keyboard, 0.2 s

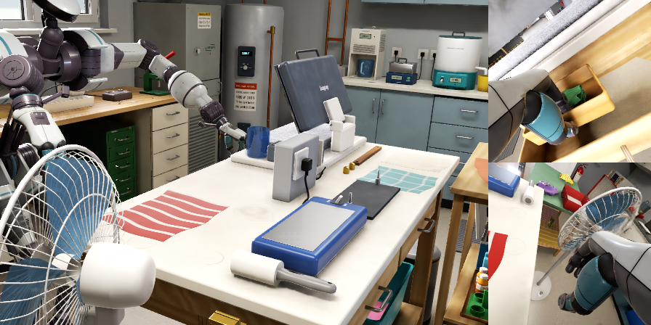R -420 388 1110, -1 100 0, 58 1 -81, 45, tips 21 26 154, 30 90 154, 6 91 155. L 6 631 2204, 21 97 -11, -85 24 48, 0, tips 21 -42 153, 30 -60 154, 6 -63 154. Base. Camera 1417, 1 28 96, 100 -4 0

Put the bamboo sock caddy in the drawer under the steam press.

L> d5 f17 s4
